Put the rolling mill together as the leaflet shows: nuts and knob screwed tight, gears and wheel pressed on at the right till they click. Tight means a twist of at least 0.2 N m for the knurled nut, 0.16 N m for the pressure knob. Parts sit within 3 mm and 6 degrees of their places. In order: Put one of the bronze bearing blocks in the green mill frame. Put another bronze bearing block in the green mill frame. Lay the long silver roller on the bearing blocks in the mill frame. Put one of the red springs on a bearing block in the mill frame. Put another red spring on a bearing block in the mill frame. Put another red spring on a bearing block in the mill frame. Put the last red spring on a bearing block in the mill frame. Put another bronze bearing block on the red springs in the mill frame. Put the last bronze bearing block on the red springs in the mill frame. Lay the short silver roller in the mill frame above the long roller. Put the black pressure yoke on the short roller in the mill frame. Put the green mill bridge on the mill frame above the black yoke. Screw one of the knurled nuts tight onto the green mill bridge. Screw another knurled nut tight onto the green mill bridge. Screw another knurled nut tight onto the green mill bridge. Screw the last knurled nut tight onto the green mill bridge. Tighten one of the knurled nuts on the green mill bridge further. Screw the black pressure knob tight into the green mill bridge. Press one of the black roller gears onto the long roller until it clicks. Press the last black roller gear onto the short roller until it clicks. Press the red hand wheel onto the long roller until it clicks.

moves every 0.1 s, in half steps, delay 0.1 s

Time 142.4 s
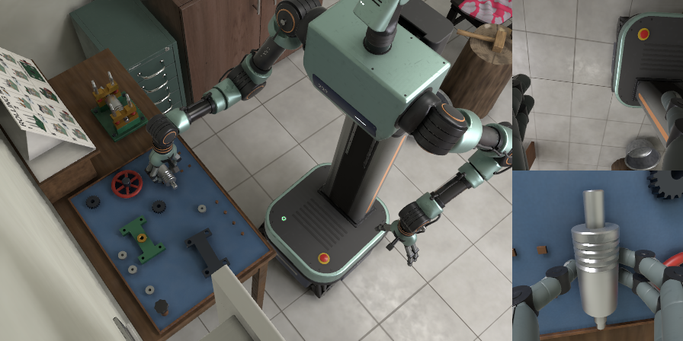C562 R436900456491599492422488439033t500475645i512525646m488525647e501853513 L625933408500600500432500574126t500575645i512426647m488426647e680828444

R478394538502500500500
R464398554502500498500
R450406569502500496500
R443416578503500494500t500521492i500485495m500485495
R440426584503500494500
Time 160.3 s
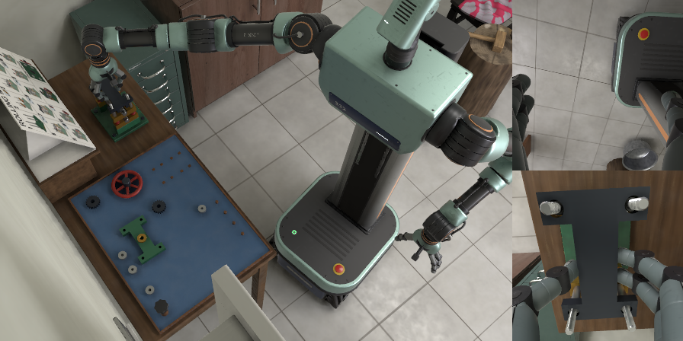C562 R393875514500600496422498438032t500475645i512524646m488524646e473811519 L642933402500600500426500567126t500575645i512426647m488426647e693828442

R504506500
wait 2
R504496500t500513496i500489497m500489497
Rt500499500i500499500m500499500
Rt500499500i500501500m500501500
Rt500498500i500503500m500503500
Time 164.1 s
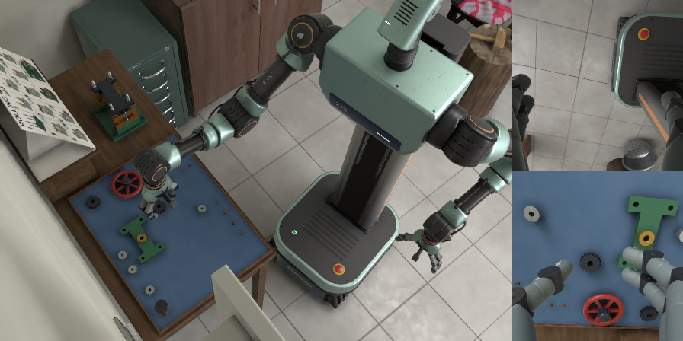C562 R444878411499600497430498429050t500466646i512533647m488533647e500840464 L642933401500600500426500567126t500575645i512426647m488426647e693828442

R549548403
R542548416
R531546443500498500500
R517534472
hold
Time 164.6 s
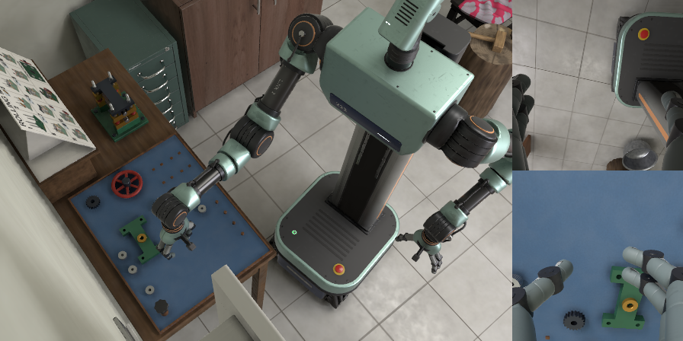C562 R454890390499600498431498428050t500466646i512533647m488533647e507836452 L642933401500600500426500567126t500575645i512426647m488426647e693828442

R502502500
hold
hold
hold
R500498504
R497500506
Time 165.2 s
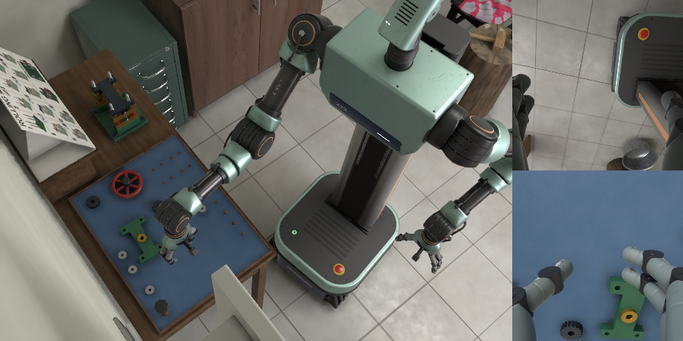C562 R455892389499600498431498427050t500466646i512533647m488533647e507836451 L642933401500600500426500567126t500575645i512426647m488426647e693828442

hold
hold
R500498502
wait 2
B508499491
B523498474
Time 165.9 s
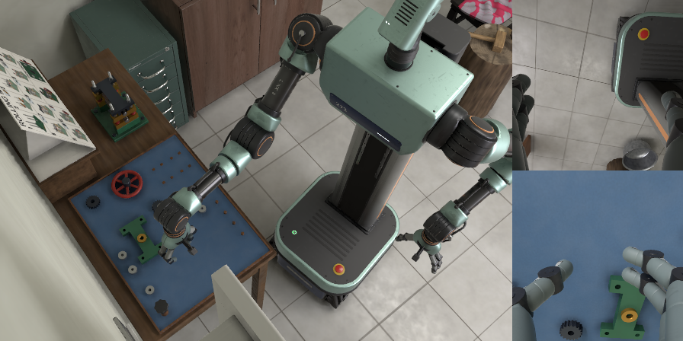C562 R454892390499600498431497428050t500466646i512533647m488533647e506836451 L641933401500600500426500567126t500575645i512426647m488426647e692828440

B538496458
B546495450
B544495452
B535496461
B519497478
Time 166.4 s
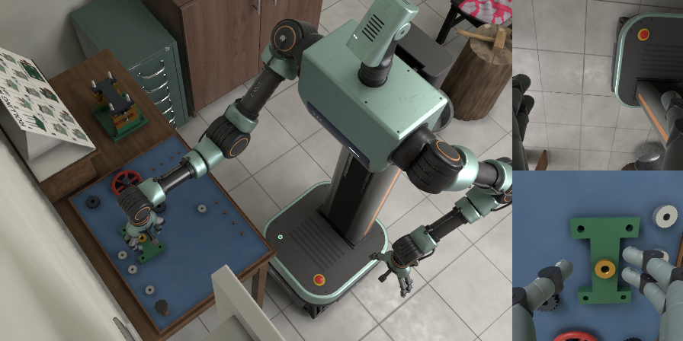C562 R427894399499600499421498439050t500466646i512533647m488533647e491836452 L614933382501600501437500578126t500575645i512426647m488426647e674829417

hold
hold
hold
hold
R491506495500500500500
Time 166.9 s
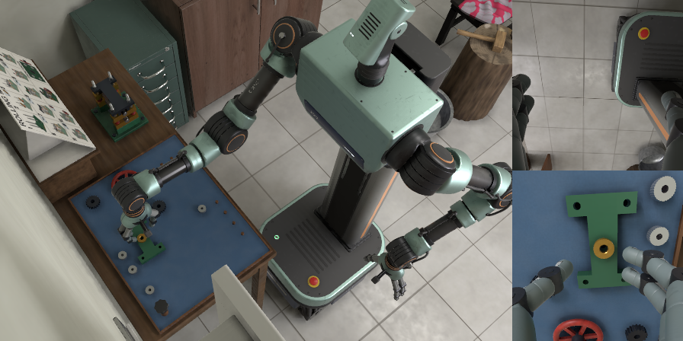C562 R425892403498600498419497441050t500466646i512533647m488533647e487836454 L612933381500600500439500579126t500575645i512426647m488426647e668828411

hold
hold
R506494505
hold
hold
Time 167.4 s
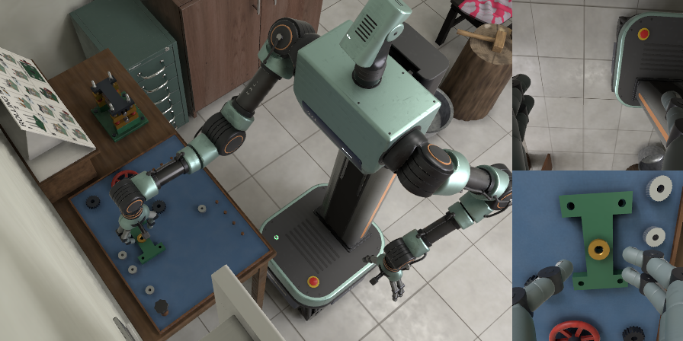C562 R424893402498600498419497441050t500466646i512533647m488533647e487836454 L611933381500600500439500579126t500575645i512426647m488426647e668828411

R498512498
R498528496
R500540498
R502542500
R502536502
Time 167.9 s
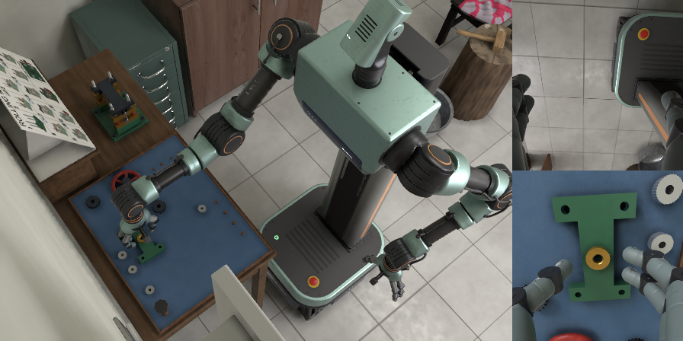C562 R424899401498600498419498441050t500466646i512533647m488533647e486835453 L611933381500600500439500579126t500575645i512426647m488426647e668828411

R500526502
R500514502
hold
R502500502
Rt500506500i500494500m500494500
Rt500512500i500488500m500488500
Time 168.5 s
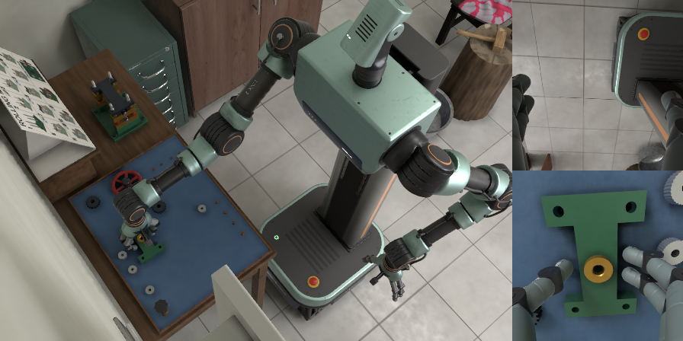C562 R424905401498600498419497441049t500466646i512533647m488533647e486834453 L611933381500600500439500579126t500575645i512426647m488426647e668828411

Rt500513500i500488500m500488500
Rt500505499i500496499m500496499
Rt500512496i500491497m500491497
Rt500521491i500484494m500484494
Rt500525489i500480493m500480493
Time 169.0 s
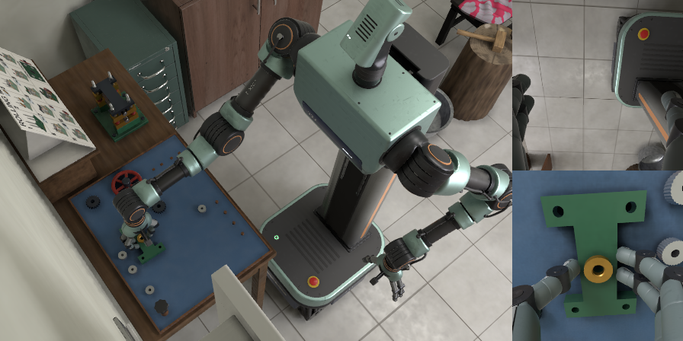C562 R424905401498600498419497441034t500475646i512526647m488526647e486834453 L611933381500600500439500579126t500575645i512426647m488426647e668828411

hold
Rt500526489i500478493m500478493
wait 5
R500494502
hold
hold
R500482502
R501466506
R501442522500498504500
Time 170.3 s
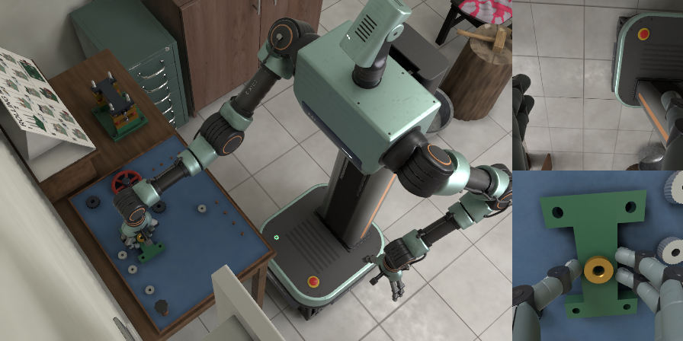C562 R424903402498600498419497441032t500476645i512525647m488525647e486835453 L611933380500600500439500579126t500575645i512426647m488426647e668828411

R503422545499498506500
R504416571497500508500
R500418593497500510500
R494428604497500510500
R488434605497500508500
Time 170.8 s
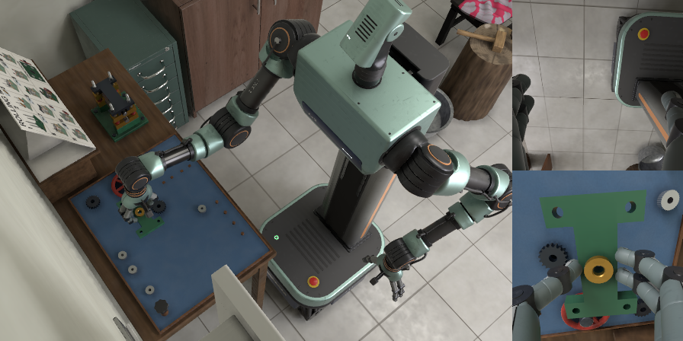C562 R424884421491599495420490441032t500476645i512525647m488525647e491846469 L611933381500600500439500579126t500575645i512426647m488426647e668828411

R482438609497500506500
R478440608499498506500
R476442608500498504500
R471444609500500502500
R468448609
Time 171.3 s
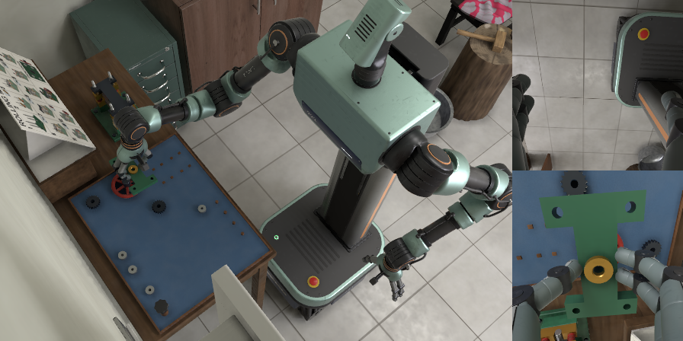C562 R418871446486599494421485440032t500476645i512525647m488525647e484846491 L611933381500600500439500579126t500575645i512426647m488426647e668828411

R464452607
R458454606500498498500
R454456603500498496500
R448460601503500494500
R444462600505500493500
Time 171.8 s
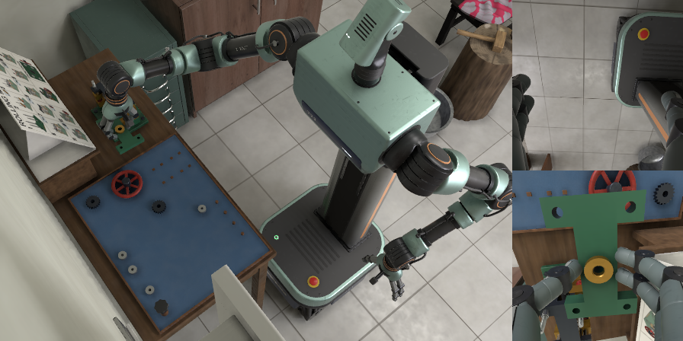C562 R405860477489599494421488439032t500476645i512525647m488525647e473828522 L611933381500600500439500579126t500575645i512426647m488426647e668828411

R439470598505500491500
R437480592503500490500
R450496571503500490500
R469510545505500494500
R488508519
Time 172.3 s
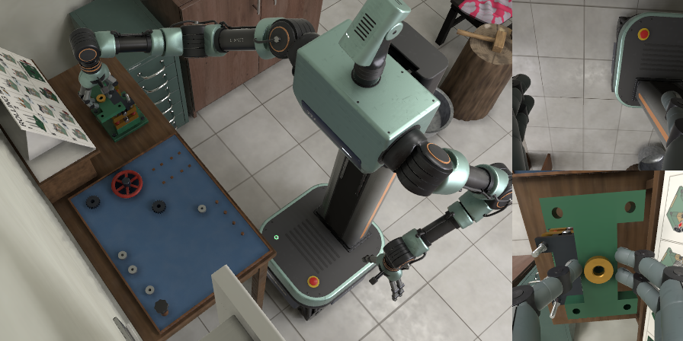C562 R390859498499600497421497439032t500476645i512525647m488525647e466819520 L611933381500600500439500579126t500575645i512426647m488426647e668828411

R500496504502500500500
R504492496
hold
R504492500
R508492515
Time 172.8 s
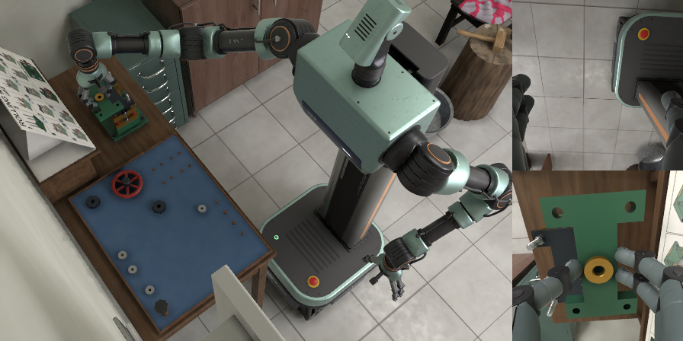C562 R390859499499600498421498439032t500476645i512525647m488525647e466819519 L611933381500600500439500579126t500575645i512426647m488426647e668828411

R512492534500500502500
R517494548
R520494557500502502500
R518496552
R515498542500500502500
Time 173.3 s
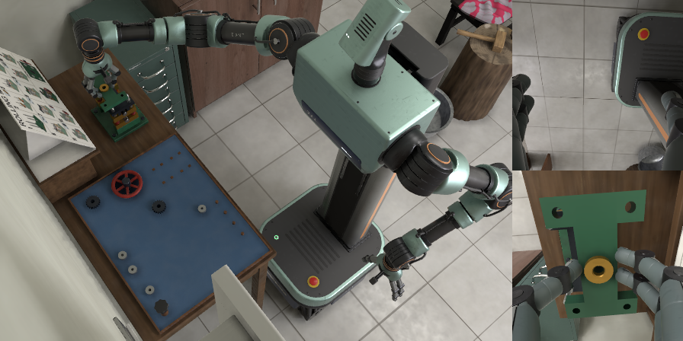C562 R392860509498600498420497440032t500476645i512525647m488525647e469816529 L611933381500600500439500579126t500575645i512426647m488426647e668828411

R511504523500500502500
R507508509
R504512500
R502512498
R504516498
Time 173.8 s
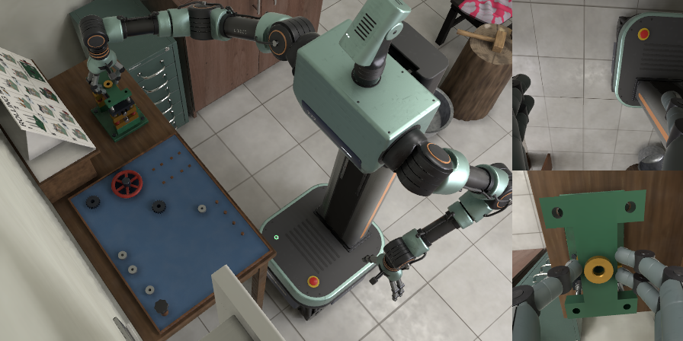C562 R393864514497600497420496440032t500476645i512525647m488525647e472814535 L611933381500600500439500579126t500575645i512426647m488426647e668828411

R504520498
R504520500
R504514500
R504504498
R504496498
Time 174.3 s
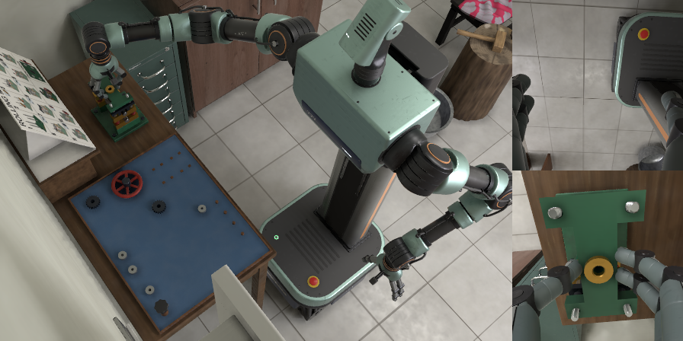C562 R393870514497600497420496440032t500476645i512525647m488525647e473817534 L611933381500600500439500579126t500575645i512426647m488426647e668828411

hold
hold
R502498498t500514495i500488496m500487496
Rt500501500i500499500m500499500
Rt500499500i500501500m500501500
Rt500498500i500503500m500503500
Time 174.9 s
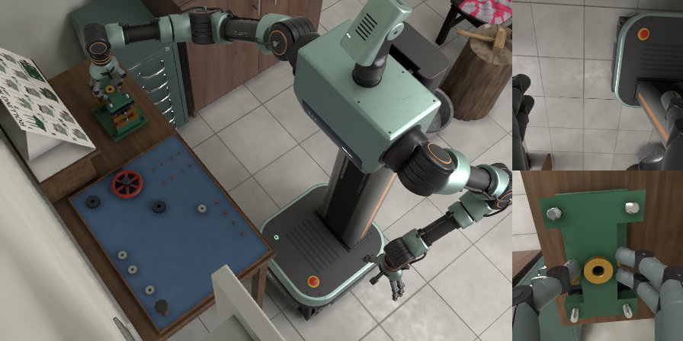C562 R393870514497600497420496440036t500474645i512526647m488527647e473817534 L611933381500600500439500579126t500575645i512426647m488426647e668828411

Rt500497500i500504500m500504500
R504498500t500495500i500505500m500505500
Rt500494500
Rt500496500m500502500
hold
hold
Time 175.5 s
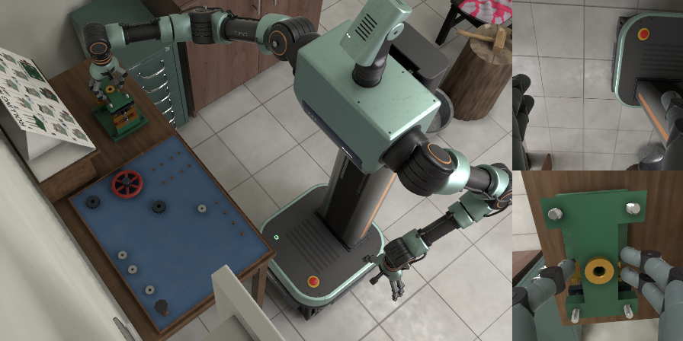C562 R394870514497600497420496440046t500468645i512531647m488531647e473817534 L611933381500600500439500579126t500575645i512426647m488426647e668828411

R502490498
R502474498
R502454496t500501500i500499500m500499500
R503434492500498502500t500507499i500494499m500494499
R509432477500494504500t500502500i500497500m500497500
R516456449499488508500t500506499i500495499m500495499
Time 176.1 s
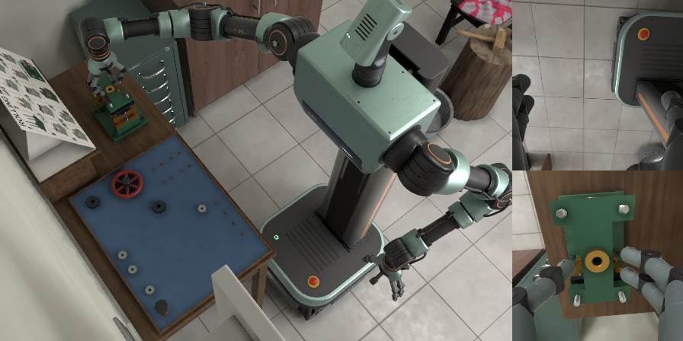C562 R394862513496600497421495439044t500469645i512530647m488530647e472814535 L611933381500600500439500579126t500575645i512426647m488426647e668828411

R521490424501480512500t500514496i500489497m500489497
R525522404501476512500t500503500i500498500m500497500
R526540392501474510500t500497501i500502501m500502501
R524550394503474508500
R524554396504474504500
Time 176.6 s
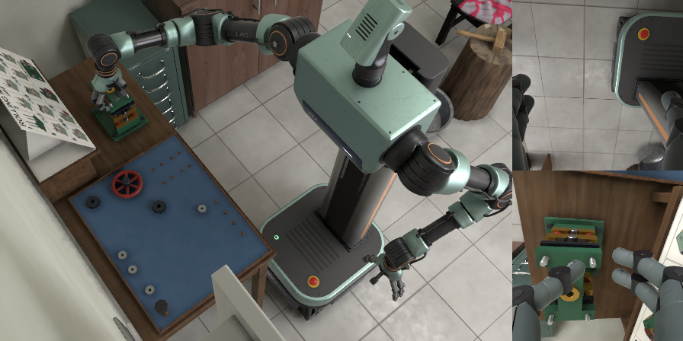C562 R399861493488599497433489426030t500477644i512524646m488523646e474821532 L611933381500600500439500579126t500575645i512426647m488426647e668828411

R526556396504474502500m500501500
R526556398504474500500
R524554398504474500500
R524554398504474496500
R524556396505474494500
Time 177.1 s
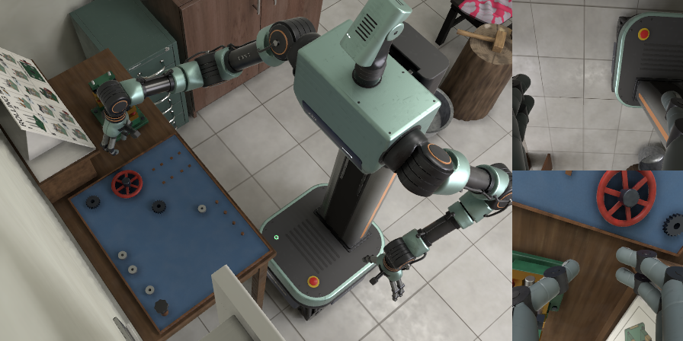C562 R405878462487599497455491411037t500473645i512526647m488526647e479841502 L611933381500600500439500579126t500575645i512426647m488426647e668828411

R524554396505474491500
R524550398505474489500
R522540410505478489500
R518530430503482490500
R511516457501488494500
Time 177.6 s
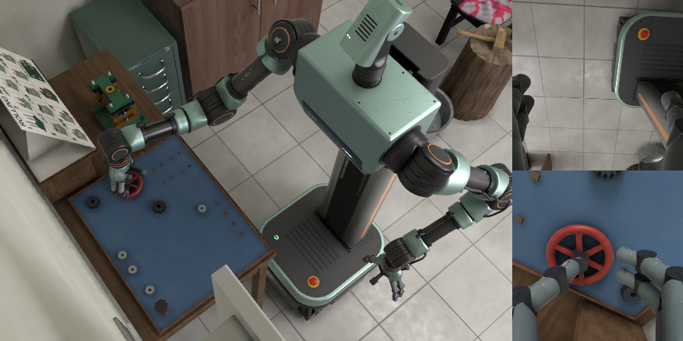C562 R411892436497600500476499403037t500473645i512527647m488526647e480841476 L611933381500600500439500579126t500575645i512426647m488426647e668828411

R506506483
R502500498500500500500
hold
hold
hold
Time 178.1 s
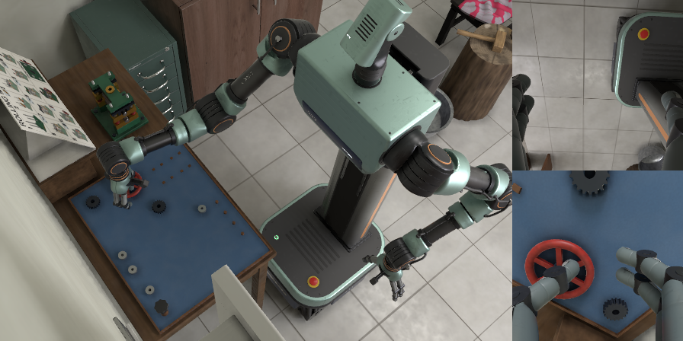C562 R412893432499600500480500402037t500473645i512527647m488526647e480840473 L611933381500600500439500579126t500575645i512426647m488426647e668828411

hold
R500500502
hold
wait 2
B500498503
B501493515
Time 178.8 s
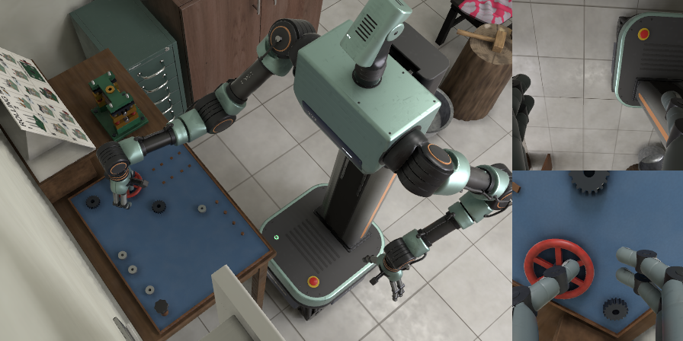C562 R412894432499600500480500402037t500473645i512527647m488526647e480840473 L611933381500600500438500579126t500575645i512426647m488426647e668828412

B503485532
B505477548
B506471560
B507468567
B507468567
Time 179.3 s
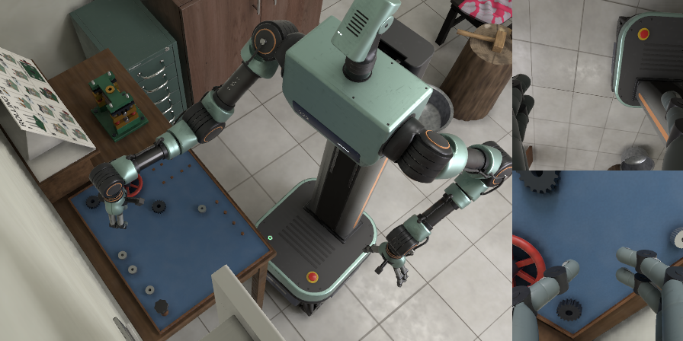C562 R409894410499600500498500400037t500473645i512527647m488526647e469840462 L614933395500600500425500566126t500575645i512426647m488426647e665828436

B507471561
B505477550
B504484537
R504496500500500500500 B502492518
hold
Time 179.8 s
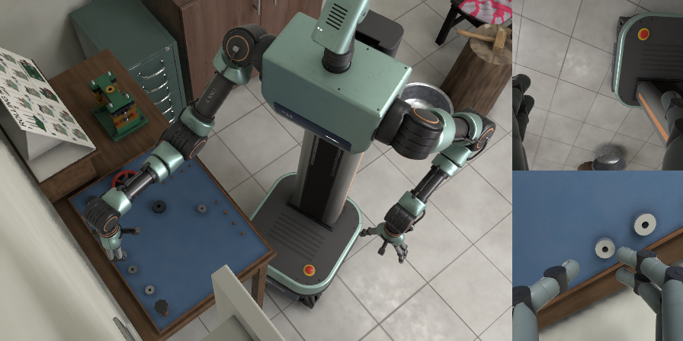C562 R410894389500600500514500401037t500473645i512527647m488526647e461840451 L615933408500600500416500554126t500575645i512426647m488426647e659828455

R504496500
hold
hold
hold
R500516498
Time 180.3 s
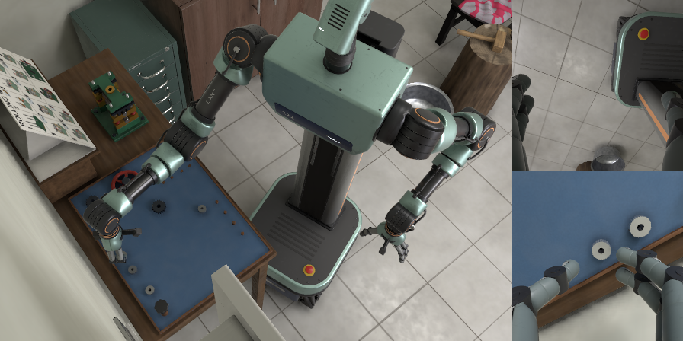C562 R410894389499600500514500401037t500473645i512527647m488526647e460840451 L615933408500600500416500554126t500575645i512426647m488426647e658828456

R502530496498500498500
R502540498
R500538500
R502532502
R502520502
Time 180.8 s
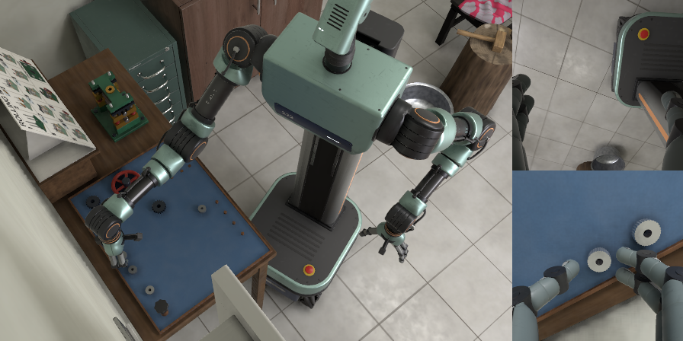C562 R410902388501600500514500401037t500473645i512527647m488526647e460840450 L615933408500600500416500554126t500575645i512426647m488426647e658828456

R502512502
hold
hold
Rt500503500i500496500m500496500
Rt500507500i500493500m500493500
Rt500506499i500495499m500495499
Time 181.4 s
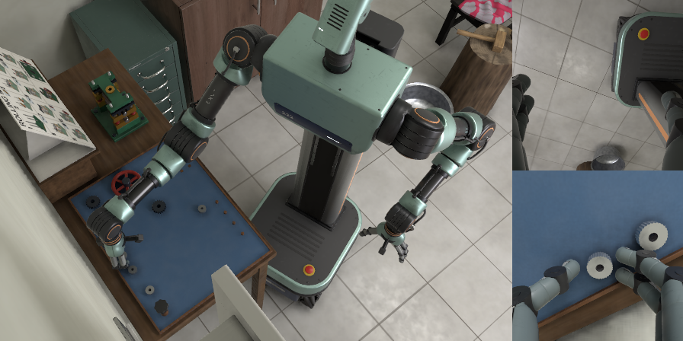C562 R410905388500600499514499401031t500475645i512524647m488523647e461840450 L615933408500600500416500554126t500575645i512426647m488426647e658828456

Rt500502500i500497500m500498500
Rt500504500i500495500m500495500
Rt500503501m500496501
Rm500496500
Rt500506498i500495498m500495498
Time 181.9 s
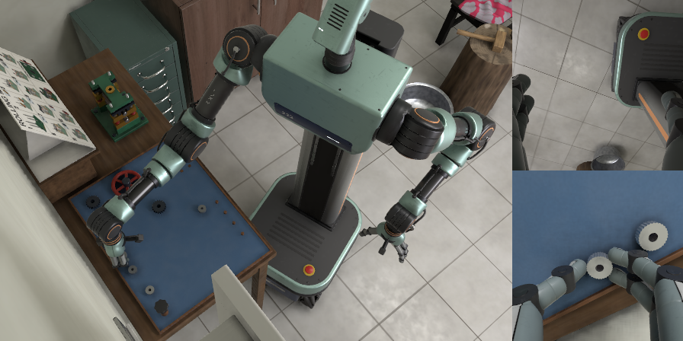C562 R410905388500600499514499401020t500481645i512518647m488518647e461840450 L615933408500600500416500554126t500575645i512426647m488426647e658828456

Rt500511496i500491497m500491497
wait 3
Rm500494498
R502496500t500508497i500493498
Ri500494498
Rm500495498
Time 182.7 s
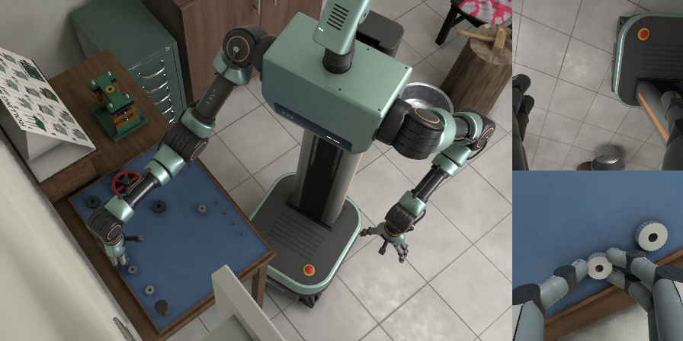C562 R410905388500600500514499401016t500483645i512516646m488516646e461840450 L615933408500600500416500554126t500575645i512426647m488426647e658828456

Rt500507497
Rt500507498
R502496502
R502484502
R500470504500498500500
R494450513500486502500
R489434529500472502500m500495499
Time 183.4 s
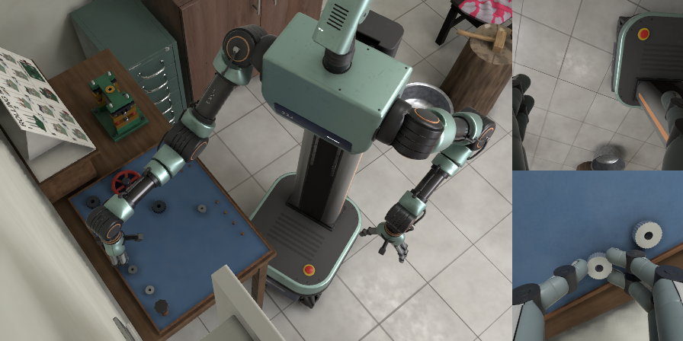C562 R410902388500600499514499401017t500482645i512516646m488516646e461840450 L615933408500600500416500554126t500575645i512426647m488426647e658828456

R480422552500448504500i500495499
R472420569500428504500
R469424581501416506500t500506498
R464424586503408506500t500505498m500496498
R466428585503408506500i500495498
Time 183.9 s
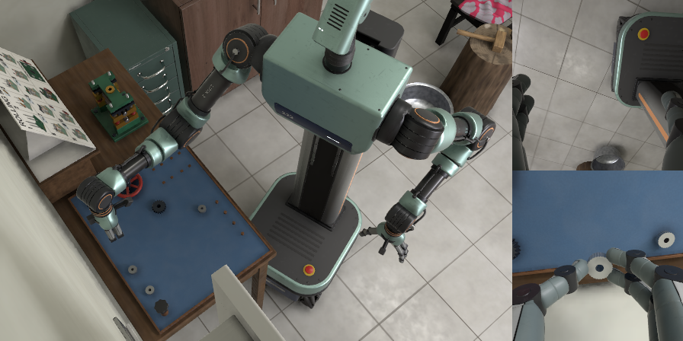C562 R404882403496600498562501421017t500483645i512517647m488516646e455842464 L615933408500600500416500554126t500575645i512426647m488426647e658828456

R464426585503408506500t500504499m500497499
R466426587505406509500
R466426587507408509500t500505498m500496499
R469432581507416507500t500506498i500496499
R472434571507424507500
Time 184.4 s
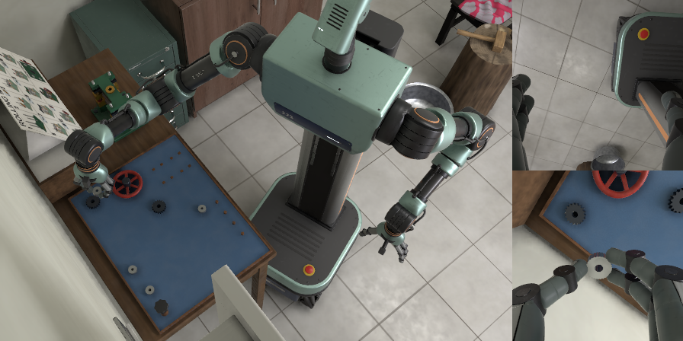C562 R394861427490599497599510503017t500482645i512516646m488516646e439830493 L615933408500600500416500554126t500575645i512426647m488426647e658828456

R480452550506444505500
R488466533504462502500
R496482516502482500500
R500492504
hold
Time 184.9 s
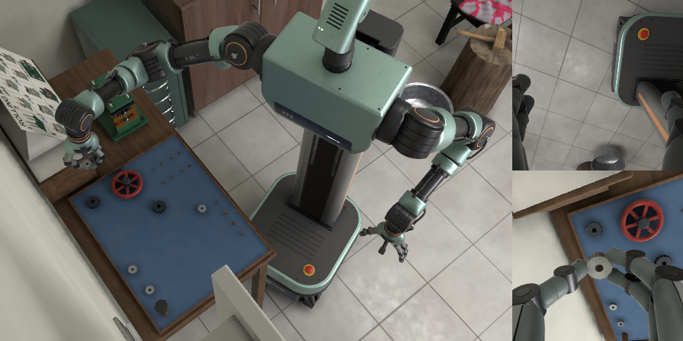C562 R390852437489599496591512540017t500482645i512516646m488516646e434821504 L615933408500600500416500554126t500575645i512426647m488426647e658828456

hold
B499500496
Rm500497499 B497501483
B495501466
B493501450
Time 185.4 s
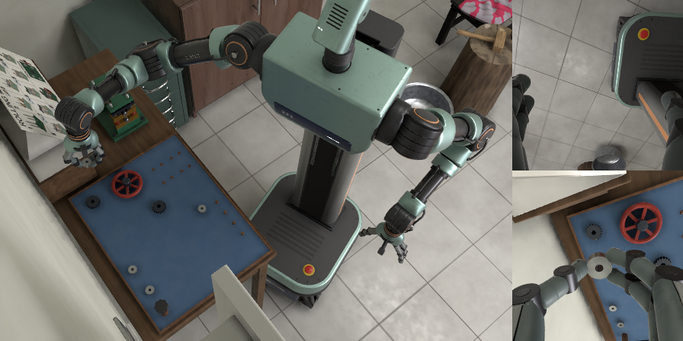C562 R389852443489599497592512537017t500482645i512516646m488516646e437821510 L613933407500600500417500556126t500575645i512426647m488426647e658828452

B491501439
B490502435
B490502435
B490502440
B492501452
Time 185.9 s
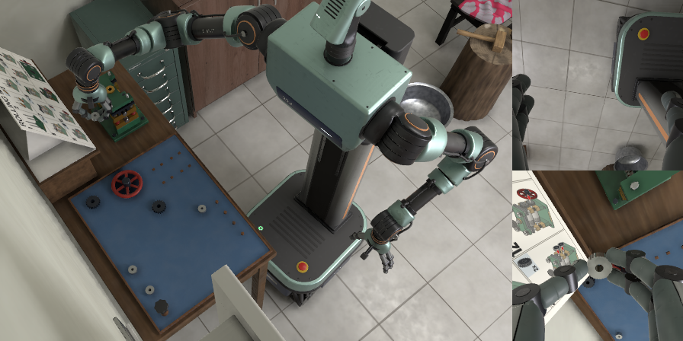C562 R390852483488599499598512517017t500482645i512517646m488516646e450821536 L603933401500600500431500572126t500575645i512426647m488426647e656828437

B495501467
B498501484
hold
hold
hold
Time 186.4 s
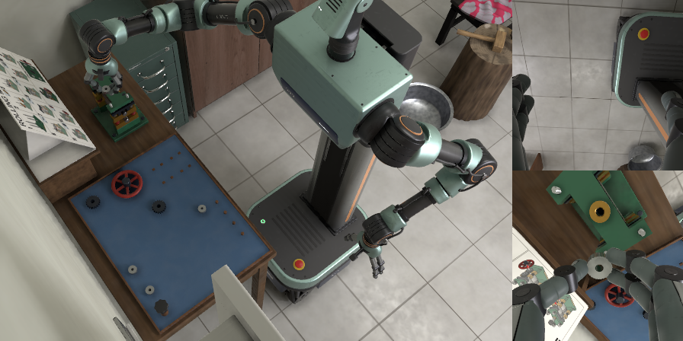C562 R395852502488599500599512507017t500482645i512517646m488516646e459821549 L597933399500600500438500579126t500575645i512426647m488426647e654828429

hold
hold
R486504521500500496500
R465512540501500490500
R442518564502502486500
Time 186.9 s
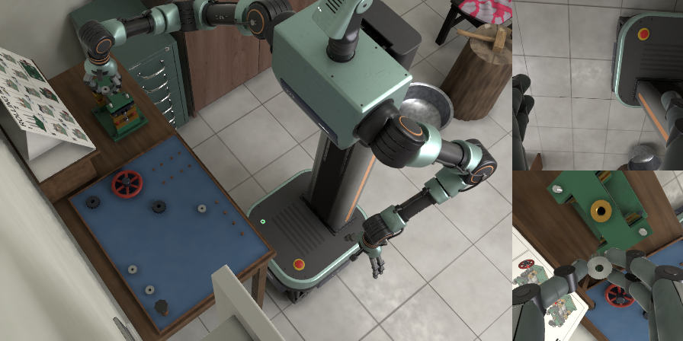C562 R392853504490600501599510507017t500482645i512517646m488516646e458820548 L597933399500600500438500579126t500575645i512426647m488426647e654828429

R431522577504502484500
R442526568504500486500
R463532544501500490500
R483522524
R497506508
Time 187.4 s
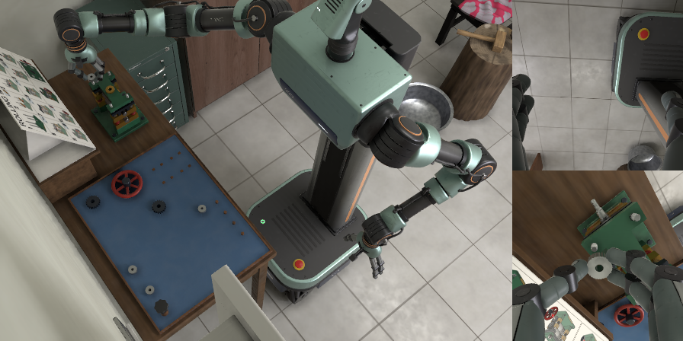C562 R379860519503600501600497506017t500482645i512517646m488516646e452819539 L597933399500600500438500579126t500575645i512426647m488426647e654828429

hold
R504496500502500502500
R502498500
hold
hold
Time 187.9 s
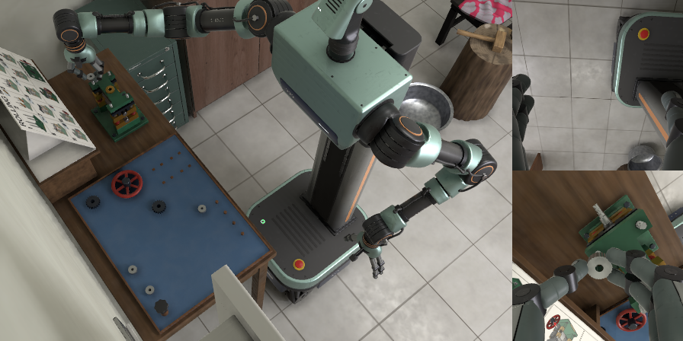C562 R378861520502600502600498506017t500482645i512517646m488516646e452819539 L597933399500600500438500579126t500575645i512426647m488426647e654828429

R502498498
R502500498500500498500
R502506498
R502512498
R502512500500512500500
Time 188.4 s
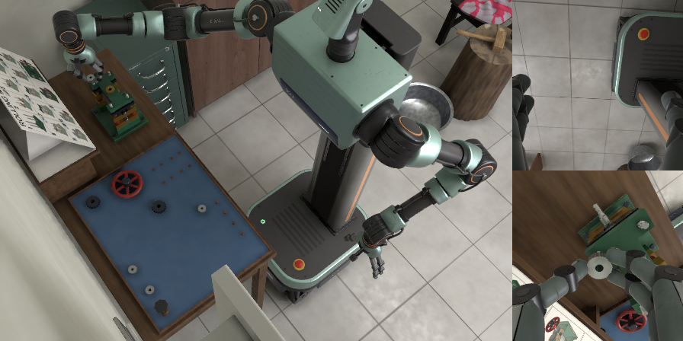C562 R378863520503600502600497506017t500482645i512517646m488516646e452819537 L597933399500600500438500579126t500575645i512426647m488426647e654828429

R502508500500530500500
R502506500500554500500
R502506500500578502500
R502506500500596502500
R502504500500608500500
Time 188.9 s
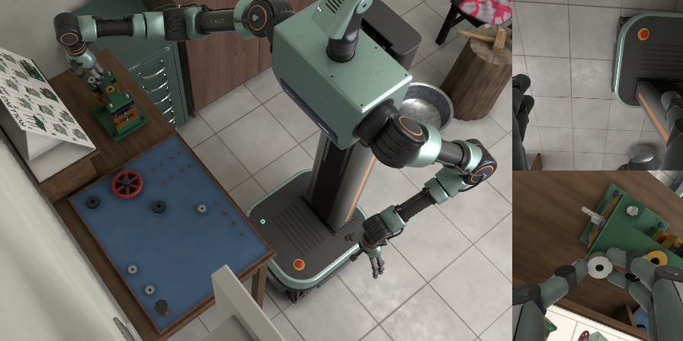C562 R378866520503600501587497452017t500483645i512517647m488516646e453820538 L597933399500600500438500579126t500575645i512426647m488426647e654828429

R502502500500614500500
R504502500500614500500
R504500500500614500500
R502500498500610500500
R502500498500610500500i500495498m500498500
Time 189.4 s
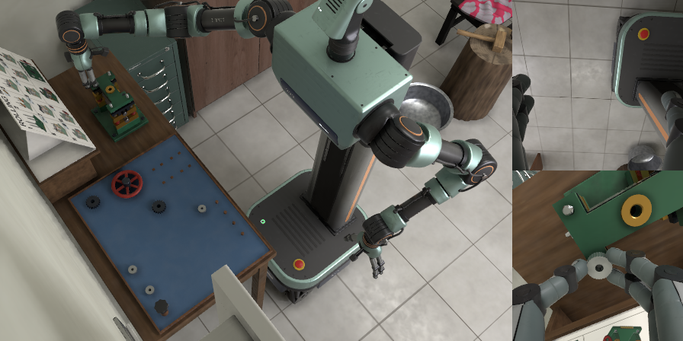C562 R379866520503600498512497401017t500482645i512516646m488516646e453820540 L597933399500600500438500579126t500575645i512426647m488426647e654828429

R504500498500610500500
R502500498500612498500
R502500498500612498500
R502500496500612500500
R502500496502610500500
